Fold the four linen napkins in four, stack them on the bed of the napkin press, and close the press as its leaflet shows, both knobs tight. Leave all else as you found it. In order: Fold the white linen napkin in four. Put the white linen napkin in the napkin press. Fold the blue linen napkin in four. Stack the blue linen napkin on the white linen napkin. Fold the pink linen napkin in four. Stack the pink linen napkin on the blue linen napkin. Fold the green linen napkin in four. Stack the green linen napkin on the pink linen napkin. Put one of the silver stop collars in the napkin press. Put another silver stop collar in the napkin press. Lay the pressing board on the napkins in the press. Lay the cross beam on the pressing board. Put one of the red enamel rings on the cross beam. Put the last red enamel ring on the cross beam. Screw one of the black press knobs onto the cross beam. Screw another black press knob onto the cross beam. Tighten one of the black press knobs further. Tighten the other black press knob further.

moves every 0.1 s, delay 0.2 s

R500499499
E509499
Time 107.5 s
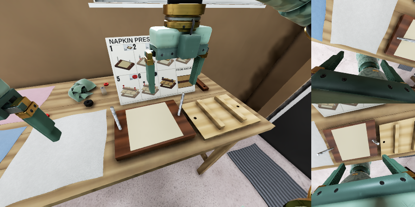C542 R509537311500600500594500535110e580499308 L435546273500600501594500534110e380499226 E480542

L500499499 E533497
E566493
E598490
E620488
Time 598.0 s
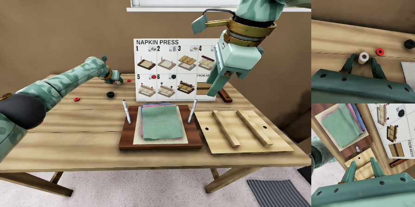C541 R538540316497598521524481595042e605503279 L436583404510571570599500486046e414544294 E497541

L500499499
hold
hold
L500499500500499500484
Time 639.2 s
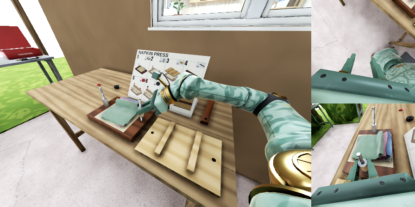C535 R480568336419557512514500599023e595552322 L418540261490598514599511492045e383504195 E466536

R500505499
R500505499
R501505500
R501504499
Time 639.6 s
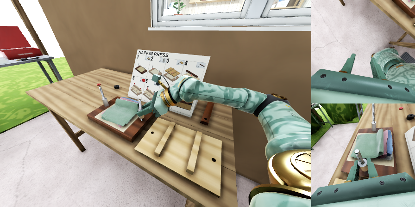C535 R480571336419557512514500599023e595553321 L418540261490598514599511492045e383504195 E466536

R500505499
R500505500
R500505500
R501504499
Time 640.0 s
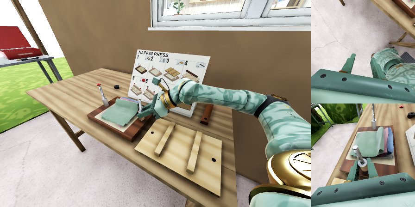C535 R480573336419557512514500599023e596554321 L418540261490598514599511492045e383504195 E466536

R501504499
R500505500
R500505500
R500499500
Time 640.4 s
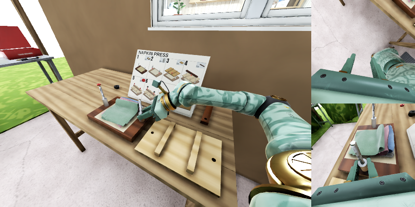C535 R480575336419557512514500599023e596554321 L418540261490598514599511492045e383504195 E466536

hold
hold
hold
hold
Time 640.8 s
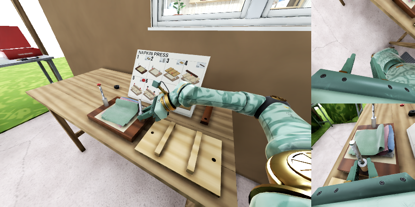C535 R480575336419557512514500599023e596554321 L418540261490598514599511492045e383504195 E466536

R500500499500500500521
hold
hold
R501499500
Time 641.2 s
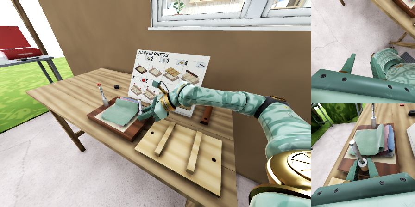C535 R480575336419557512514500599040e596554321 L418540261490598514599511492045e383504195 E466536

hold
hold
hold
hold
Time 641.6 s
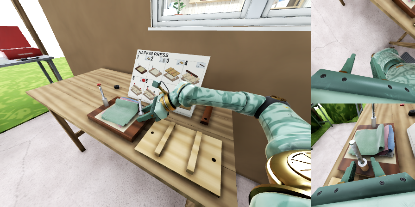C535 R480575336419557512514500599044e596554321 L418540261490598514599511492045e383504195 E466536

R503496499
R507492498
R512489497
R516486497500500500503
R519486497
